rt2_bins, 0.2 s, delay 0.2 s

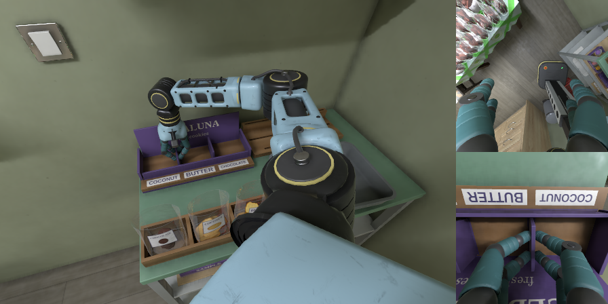R 473 -426 920, 2 2 -100, 70 71 3, 2, tips 19 -8 130, 19 10 131, -19 10 131, -19 -8 130. L 329 320 1221, 0 0 -100, 0 -100 0, 112, tips 19 66 131, 19 -66 131, -19 -66 131, -19 66 131. Base. Head -62 46. Camera 89 -70 1433, 33 -61 -72, -88 -47 0

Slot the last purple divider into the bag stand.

0 128 127 128 128 128 128 200 128 122 128 128 132 128 128 133 128 128 123 128 128 128 128 128 128 128 0 128 128 128 128 128 128 128 128 128 128 128 128 128 128 128 128 128
